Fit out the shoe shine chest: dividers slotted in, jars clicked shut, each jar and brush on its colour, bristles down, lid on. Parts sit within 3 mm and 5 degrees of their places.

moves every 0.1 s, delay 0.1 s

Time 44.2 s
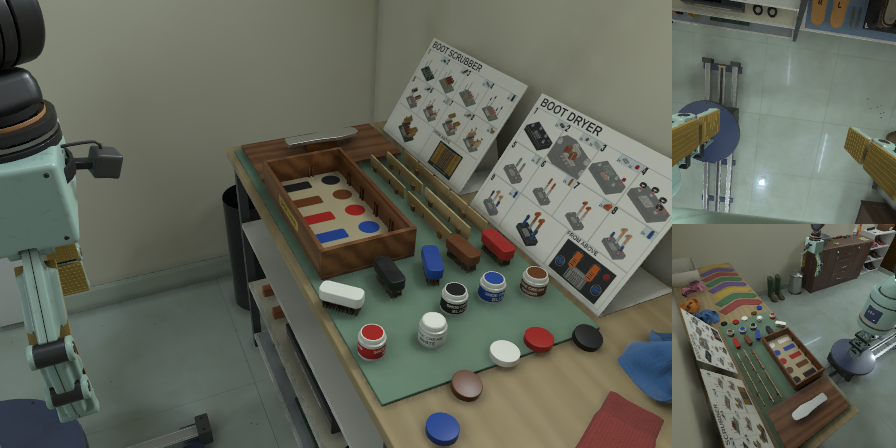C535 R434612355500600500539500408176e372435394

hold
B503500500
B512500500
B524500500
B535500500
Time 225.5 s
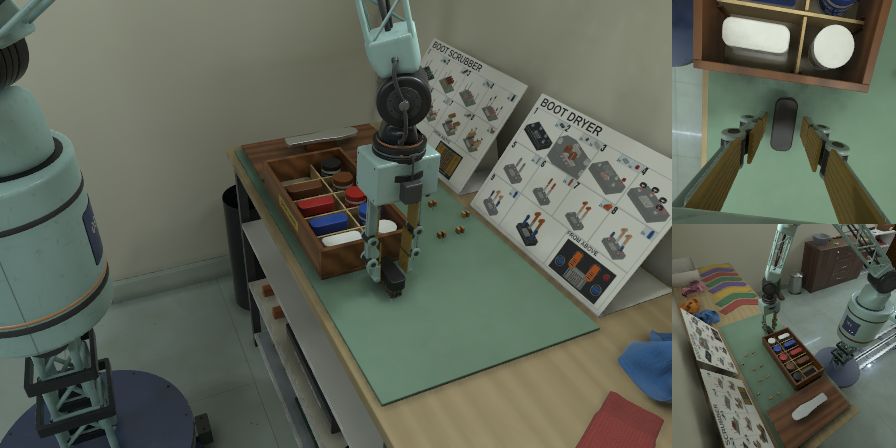C535 R528666460500600500592500539054e485471462

R500500500500501500460
R500500500500501500460
R500500500500500500460
hold
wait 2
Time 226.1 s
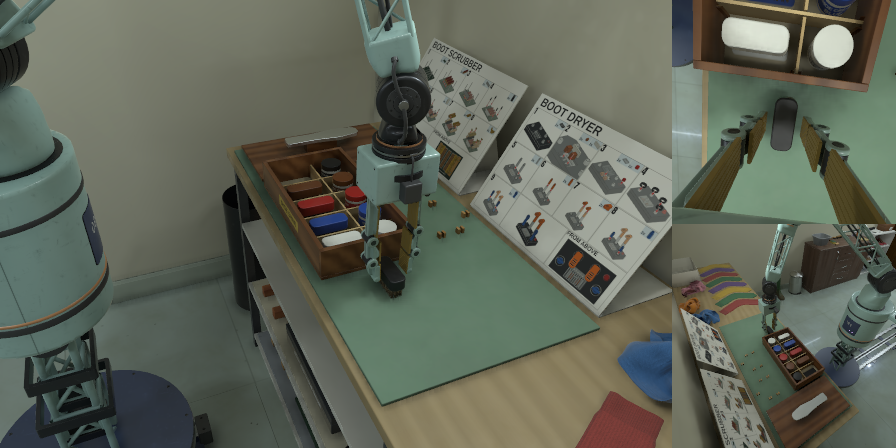C535 R528666460500600500592500539054e485471462

hold
R500500500500500500460
R500500500500500500462
hold
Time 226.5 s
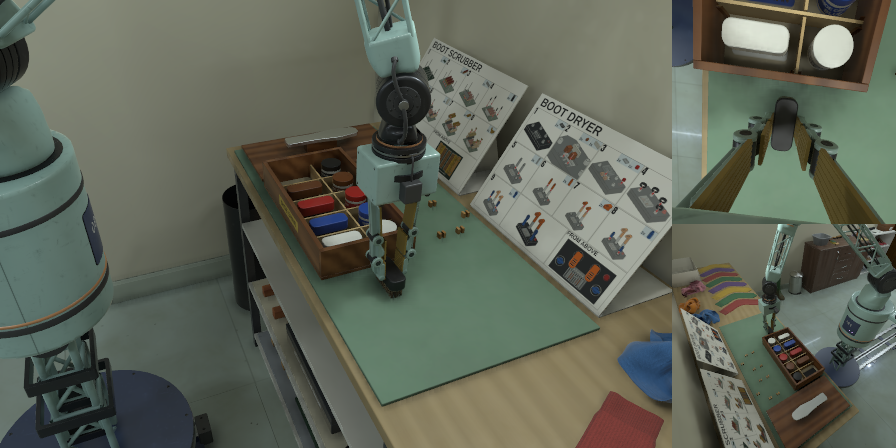C535 R528666460500600500592500539033e485471462

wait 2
R500490500500501500500
R500479500500504500500
R498465502500509500500
R497458505500514501500
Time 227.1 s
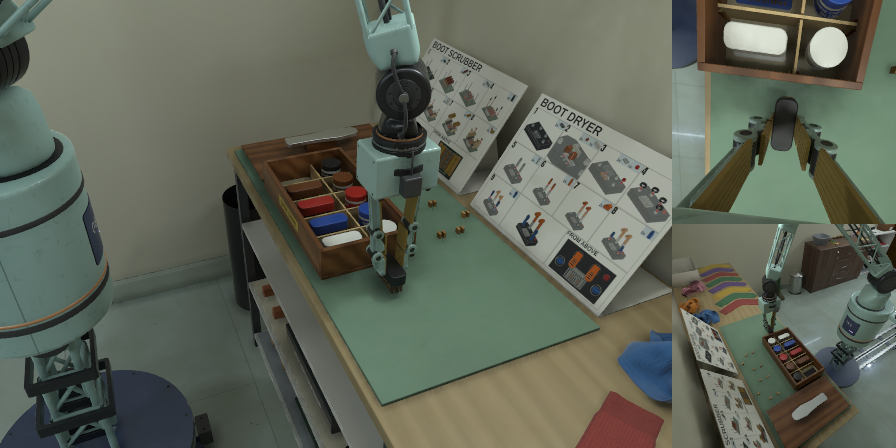C535 R528660460501600500594499534033e480464462

R494454512501517502500
R490458518501518501500
R485467527501518501500
R480476535501517502500
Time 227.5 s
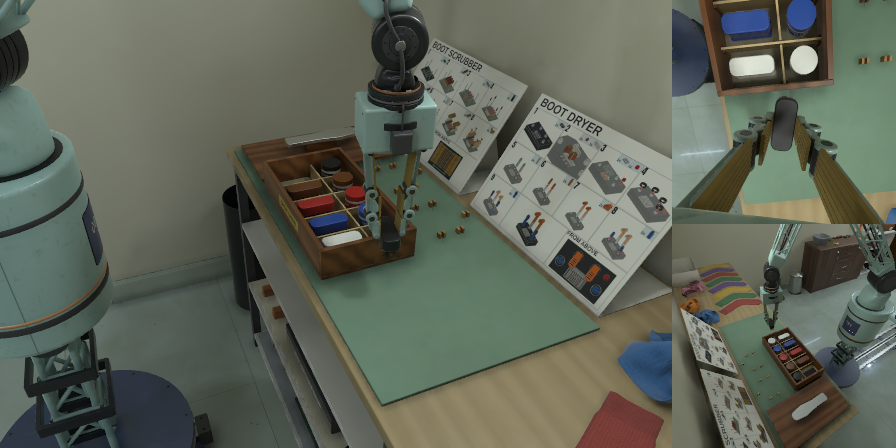C535 R524641466501600501600499509033e467451467

R478488541501517502500
R476496544502518502500
R476500544502518502500
R475501543502518502500
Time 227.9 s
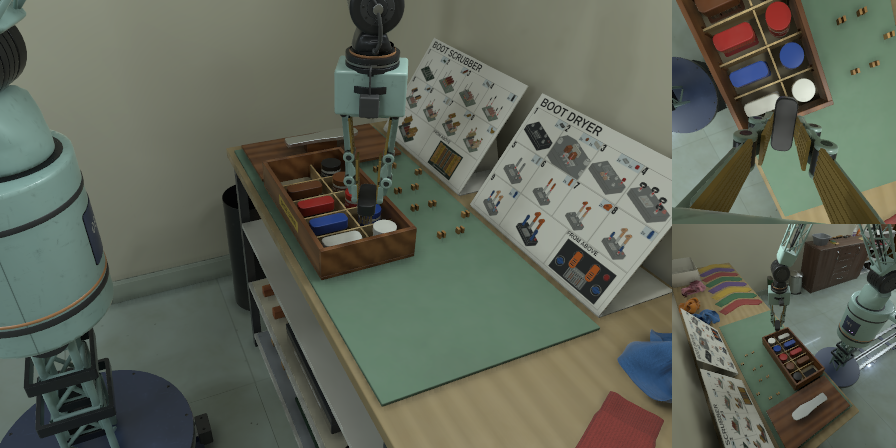C535 R514636484500600501598500482033e461446479

R475501544502518502500
R475500544502517501500
R475500544503517502500
R475501543503518502500
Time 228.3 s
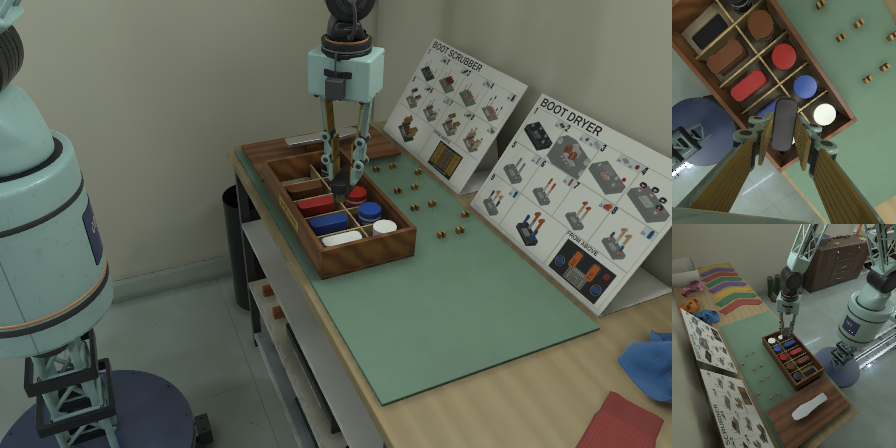C535 R503636503500600502590501456033e456443492

R475501543502518502500
R475501544502517502500
R475500544502518502500
R476501544503518502500
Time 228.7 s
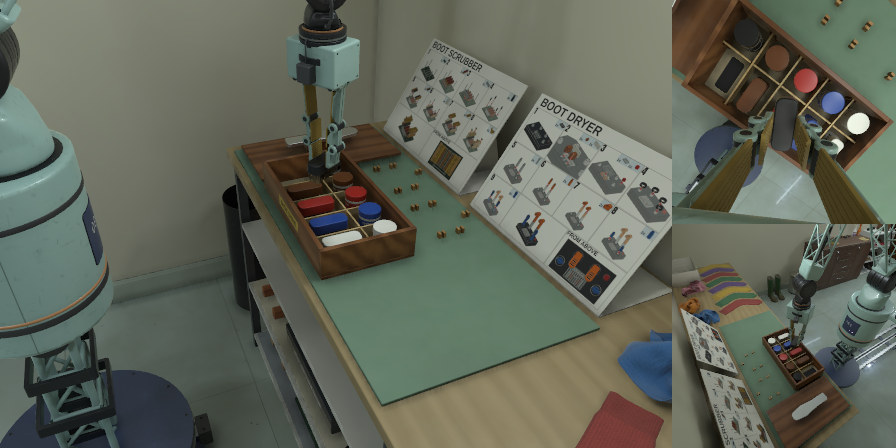C535 R492636521500600503575502434033e450442505

R476502544503517502500
R476504544502517503500
R476508542502517503500
R479512538502516502500
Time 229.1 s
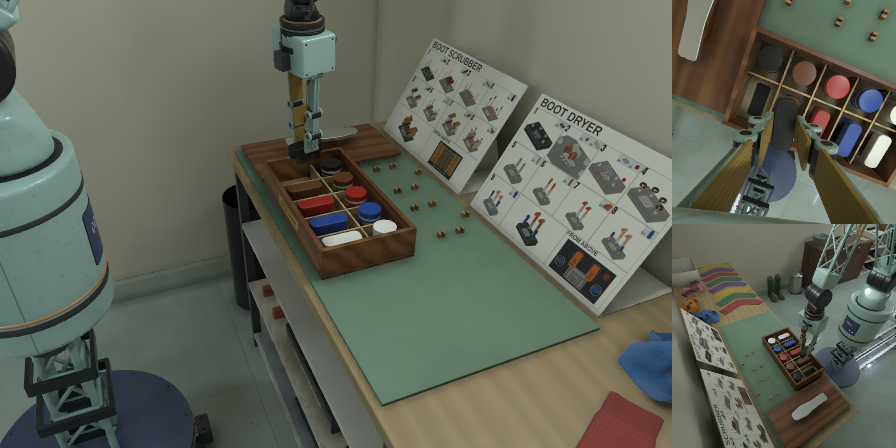C535 R482637540499600504554504416033e445443518

R486515526503513502500
R492515514502509502500
R497510505
hold
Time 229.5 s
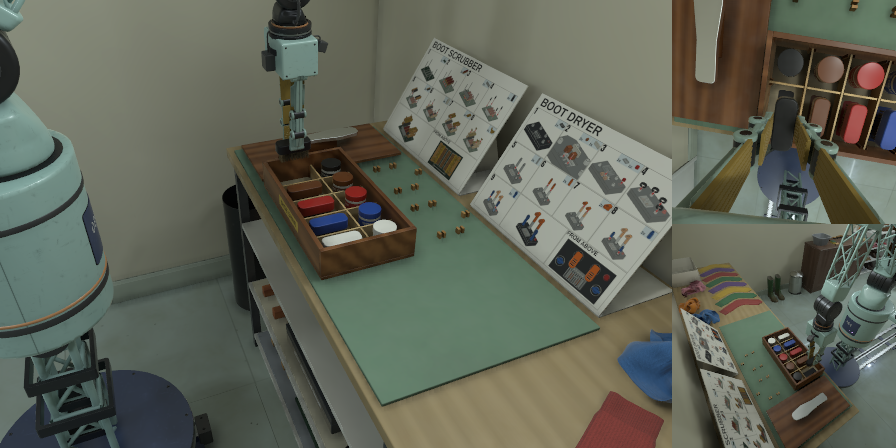C535 R476643550498600505539506408033e446447525

hold
hold
R500509500
R500519500
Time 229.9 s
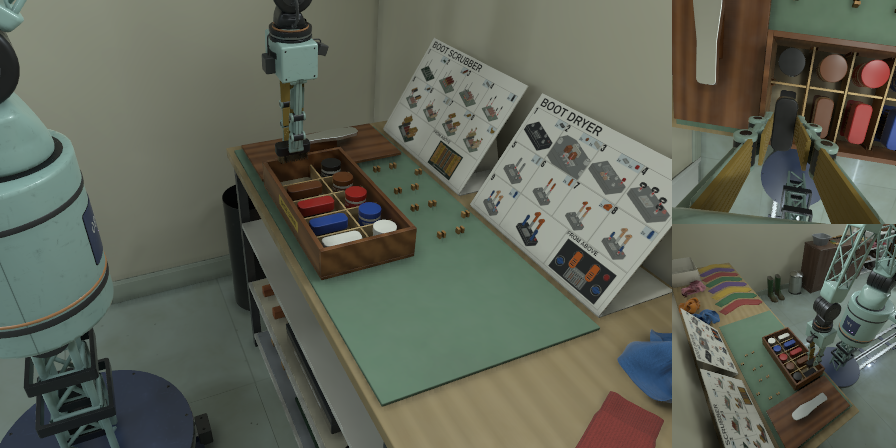C535 R476644550497600506539507408033e448448525

R501530500
R500535500501501499500
R501531500501501499500
R500521500
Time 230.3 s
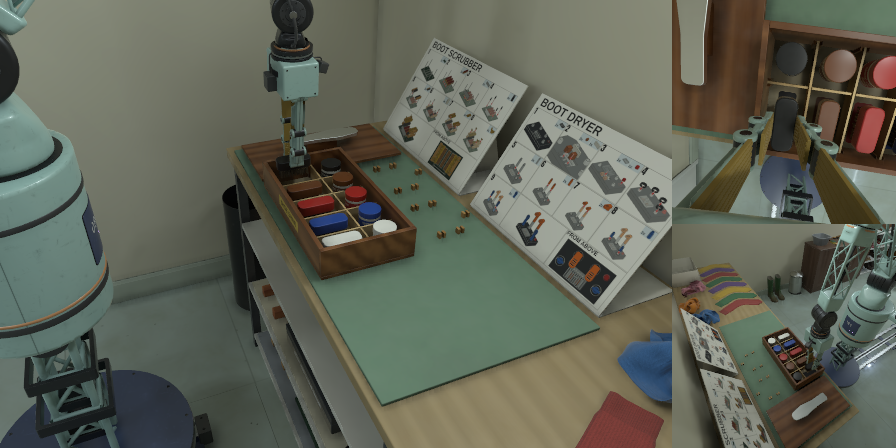C535 R476658550497600507538507408033e457459531

R500513500
R500508500
R500504500
hold
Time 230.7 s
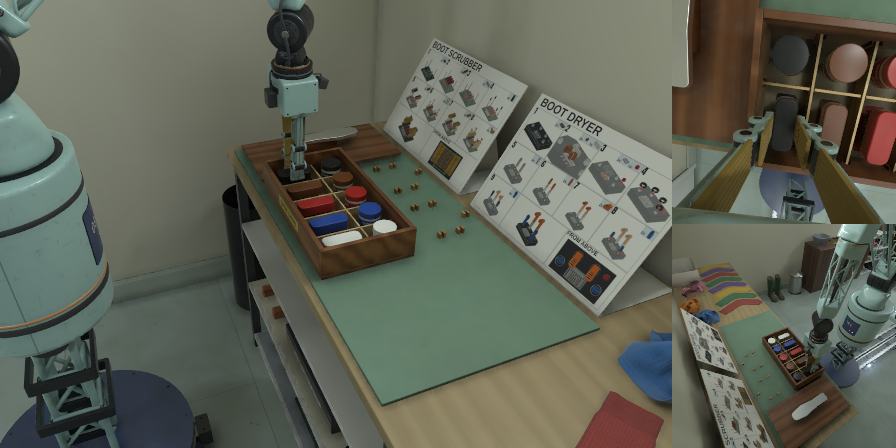C535 R476663550498600507538507408033e460463532

hold
hold
hold
hold
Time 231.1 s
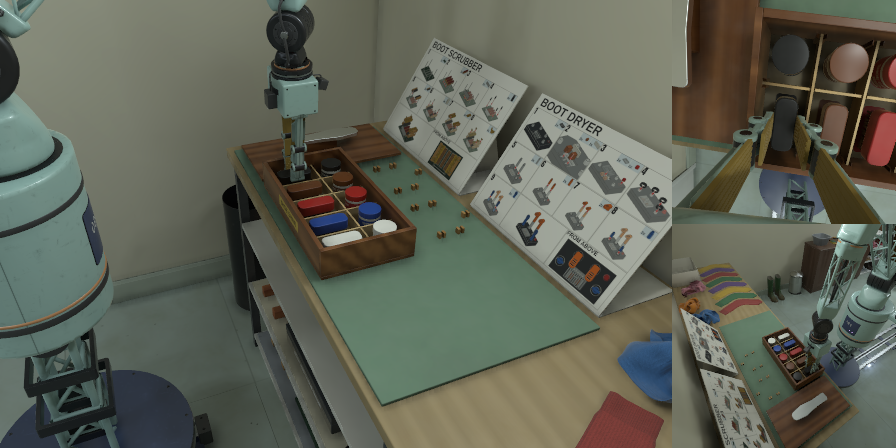C535 R476663550498600507538507408033e460463532

hold
hold
R500500500500500500510
R500500500500500500506
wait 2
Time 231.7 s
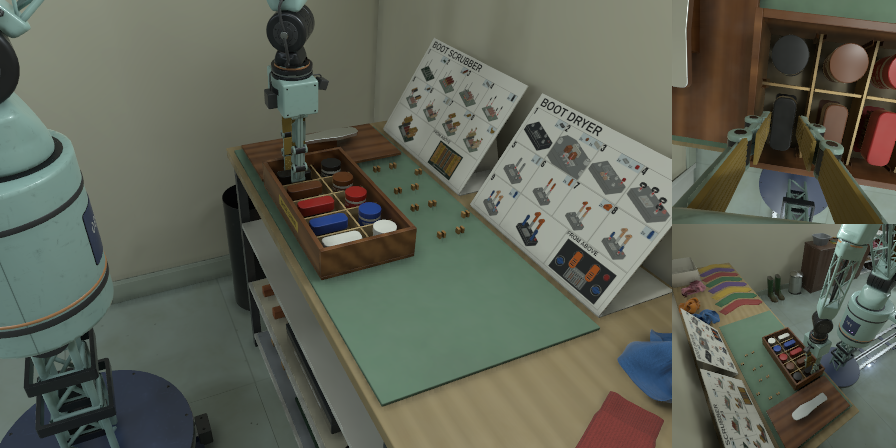C535 R476663550498600507538507408039e460463532

hold
hold
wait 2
R500489500
R500479501
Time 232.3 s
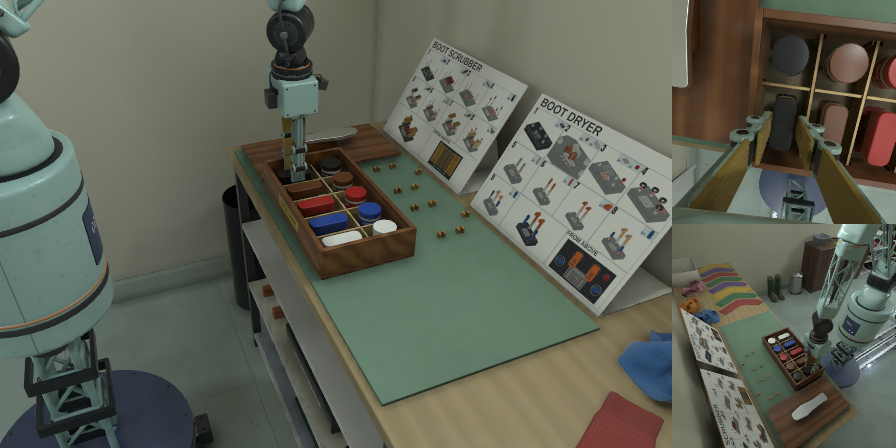C535 R477662550498600507538507408039e459461532

R500471506
R503470511499500500500
R505474520498500500500
R508485536498500500500
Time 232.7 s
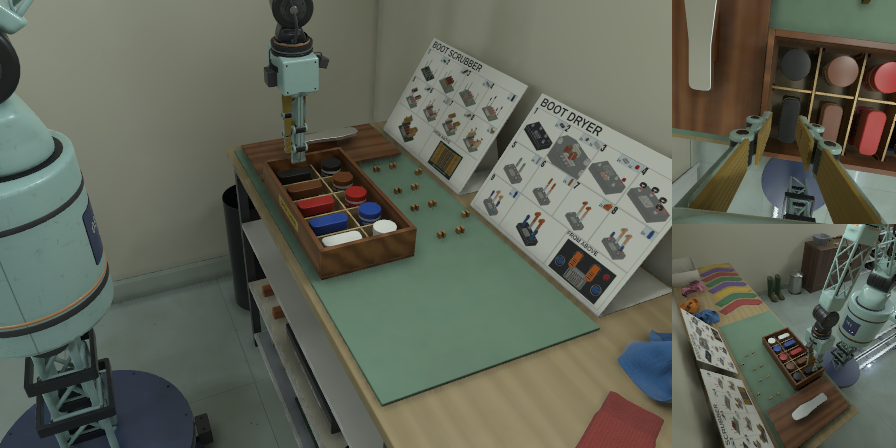C535 R477649555498600506538506408039e449452530

R511496549498500500500
R513500553498499499500
R513500552499500499500
R512501553500500499500
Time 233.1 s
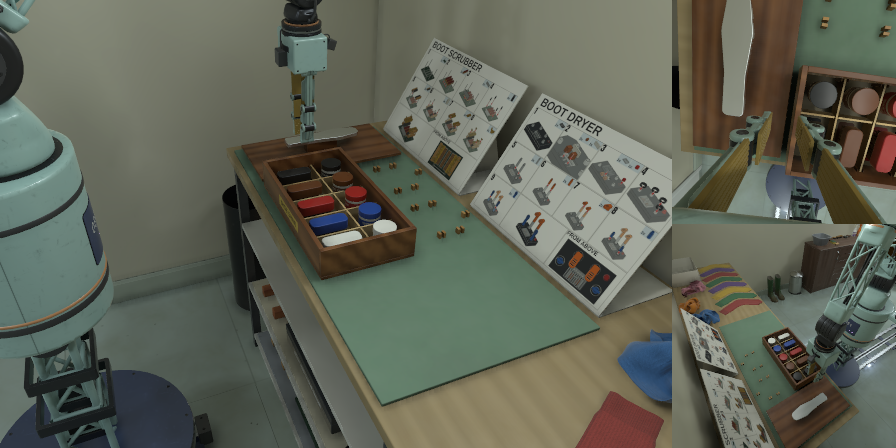C535 R483647576499600502539502408039e445456542

R511503552500500499500
R510506550500500499500
R509511543
R506515527501500499500
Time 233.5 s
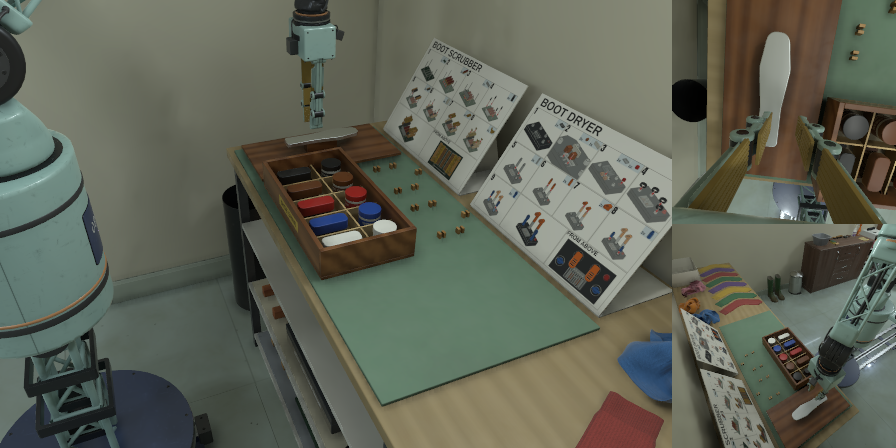C535 R487650597499600499539499408039e444465555

R503513514
hold
hold
hold
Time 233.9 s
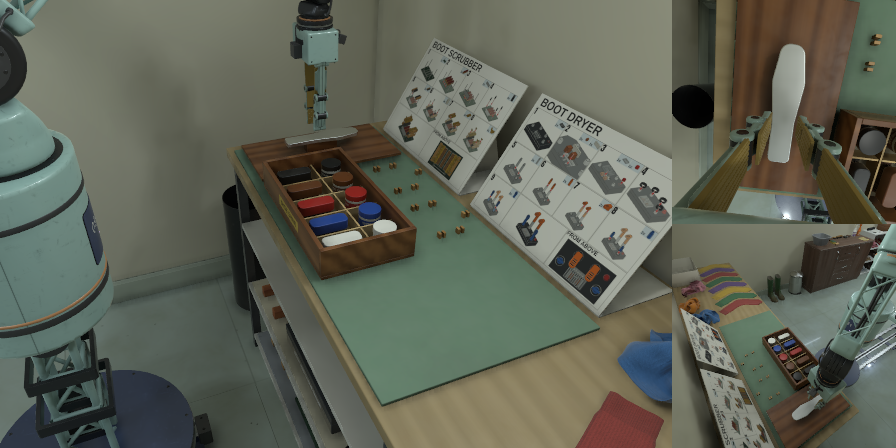C535 R488653601500600499539500408039e445468558

hold
R501502501500500500531
R501504501
R500506500
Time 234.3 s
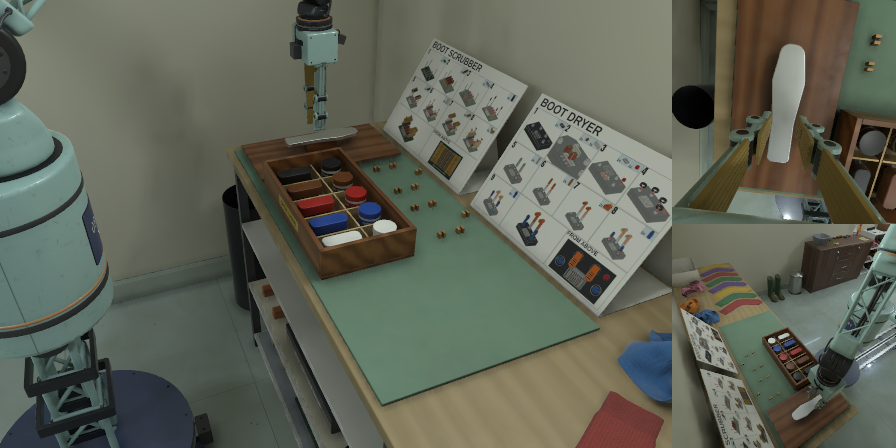C535 R488654601500600500539500408043e445468558

R500507500
R500508500
R500509500
R500512500
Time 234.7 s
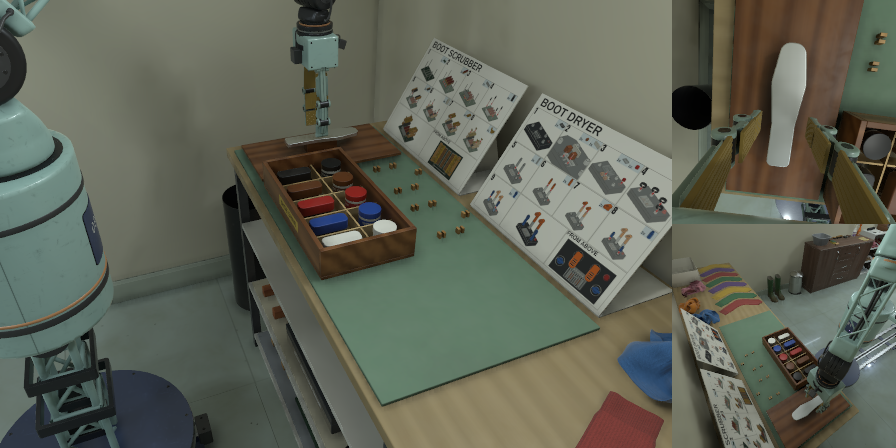C535 R488658601500600500539500408070e447471559

R501515500
R502517500
R501515500
R500509500
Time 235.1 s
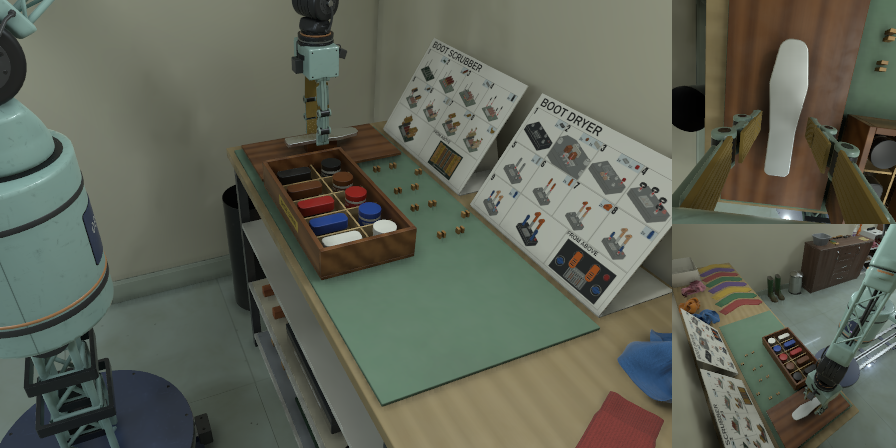C535 R489664601500600499539500408070e450476562

hold
hold
hold
R500500500500500500460
R500500500500500500460
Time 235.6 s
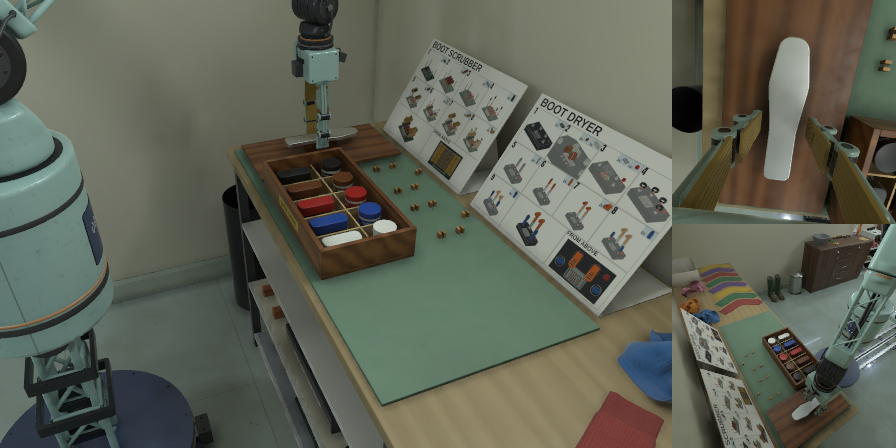C535 R488665601500600500539500408070e450476562

R500500500500500500460
R500500500500500500460
R500500500500500500460
R500500500500500500490
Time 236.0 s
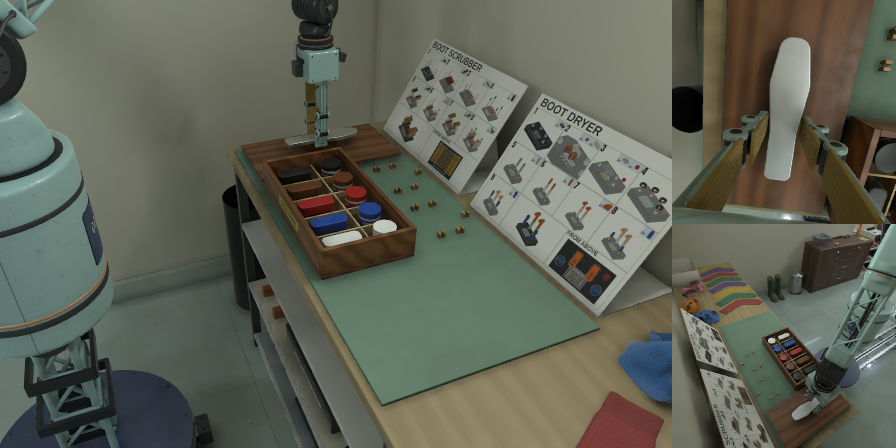C535 R488665601500600500539500408050e450476562

R500500500500500500490
R500500500500500500490
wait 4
R500489500
R500477500
R500461500
R500451499500501499500
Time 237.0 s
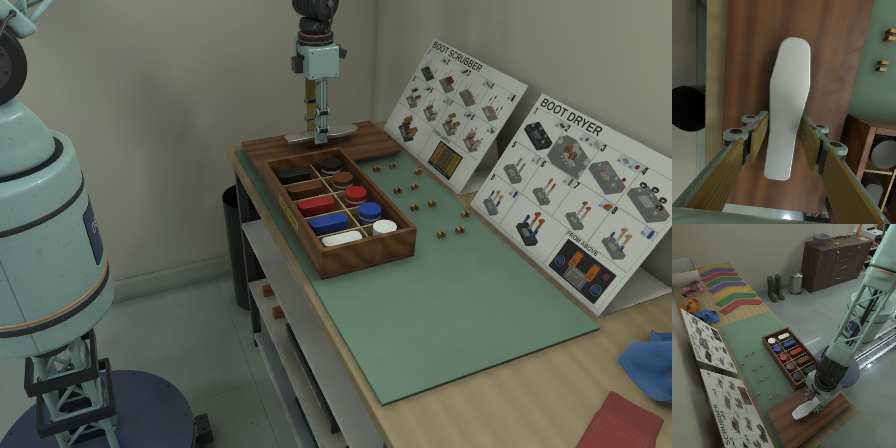C535 R488659601499600500539500408050e447470559

R501453492500506500500
R502464485500512500500
R504480477501516501500
R503488471500517501500
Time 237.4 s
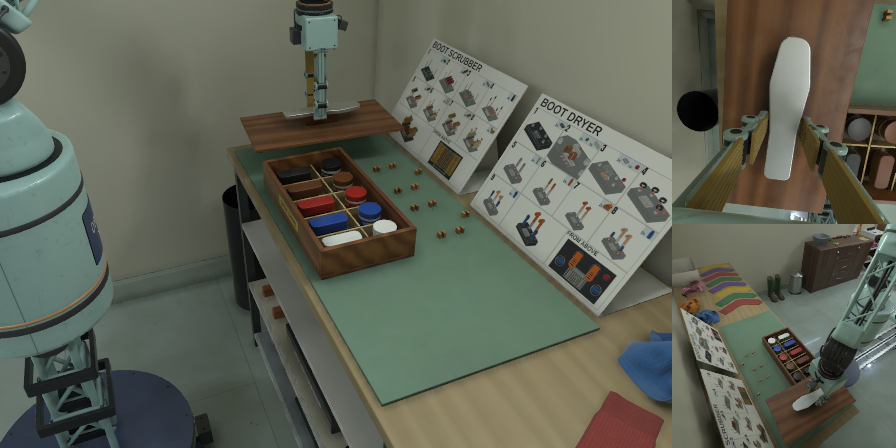C535 R489642597500600500526500404050e442458549

R504493468500517501500
R503495467499517501500
R505497467499518501500
R504497467498518501500
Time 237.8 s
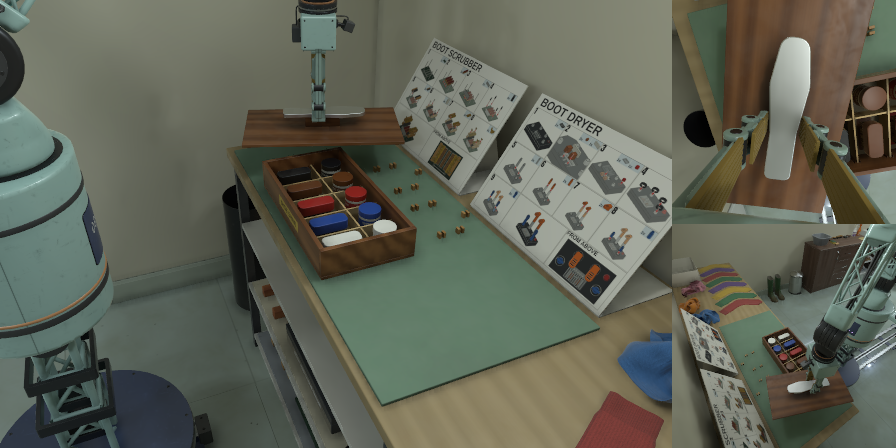C535 R491640582499600501499501400050e445454540

R504498467498517500500
R503498467499517500500
R504498467499517501500
R504498466498517501500
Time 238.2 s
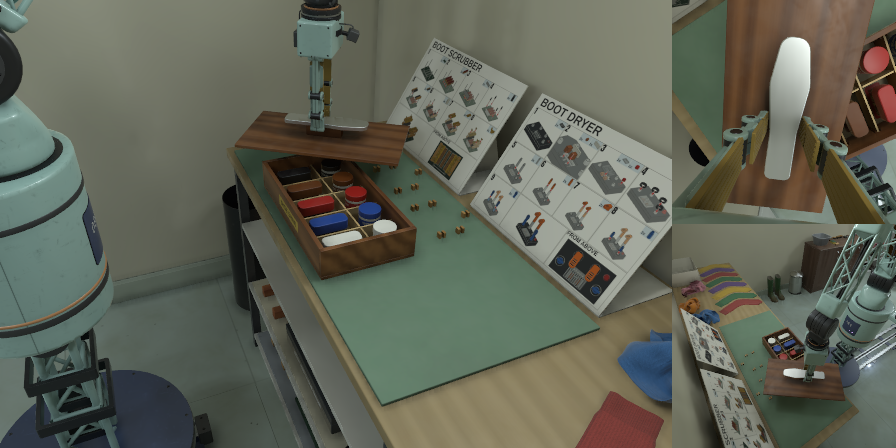C535 R492640568498600501471501404050e448452532

R504498467498517501500
R504498467499517500500
R504498467499517500500
R503498467498518501500
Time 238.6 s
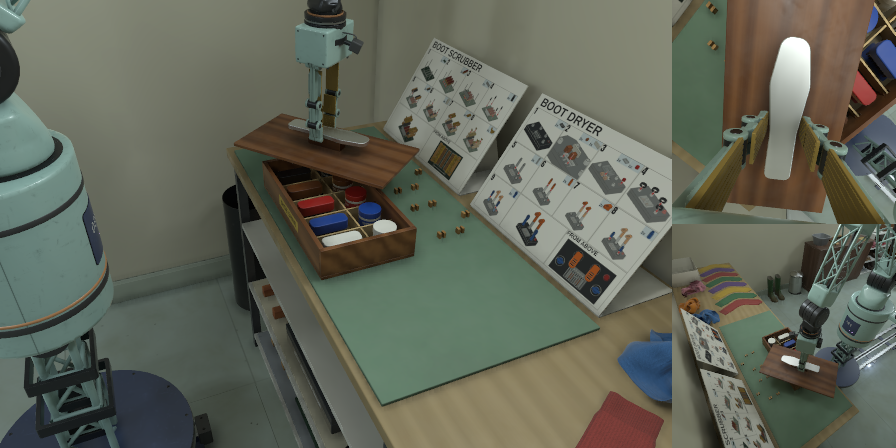C535 R494640553497600502446500416050e451450523

R504498467498518501500
R504498467498517501500
R504498467498517501500
R504497467498517501500
